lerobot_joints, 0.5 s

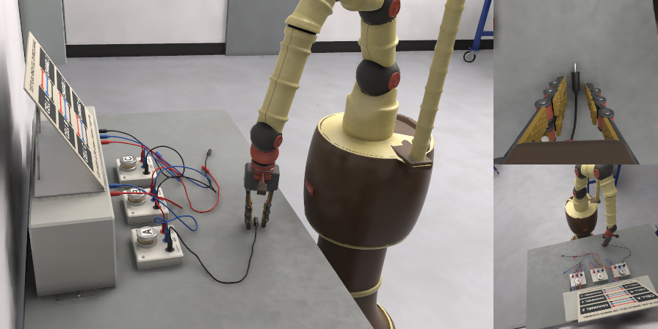R joints -23 16 43 103 -11 21 140, 434 155 843, -2 -8 -100, -96 28 0, 30. Torso joints 277. Base. Camera 922 1387 1736, -30 -83 -48, -95 30 8
{"j1.pos": -23.4, "j2.pos": 16.1, "j3.pos": 43.0, "j4.pos": 103.0, "j5.pos": -10.6, "j6.pos": 20.8, "j7.pos": 139.6, "grip.pos": 22, "t1.pos": 277.2, "forward.pos": 0.0, "left.pos": 0.0, "turn_left.pos": 0.0}

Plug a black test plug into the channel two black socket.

{"j1.pos": -23.4, "j2.pos": 16.3, "j3.pos": 43.0, "j4.pos": 102.9, "j5.pos": -10.6, "j6.pos": 21.0, "j7.pos": 139.6, "grip.pos": 0, "t1.pos": 277.2, "forward.pos": 0.0, "left.pos": 0.0, "turn_left.pos": 0.0}
